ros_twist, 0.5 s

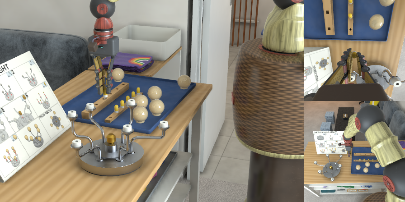R 645 60 1019, 0 -1 -100, -96 27 0, 12. Base. Camera 436 1673 1602, 3 -93 -36, -100 -3 0

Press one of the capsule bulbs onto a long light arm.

twist: {linear: {x: 0.026, y: 0.249, z: 0.112}, angular: {x: 0.00, y: 0.00, z: 0.34}}
gripper: {position: 0.000}
cmd_vel: {linear: {x: 0.000, y: 0.000}, angular: {z: 0.000}}
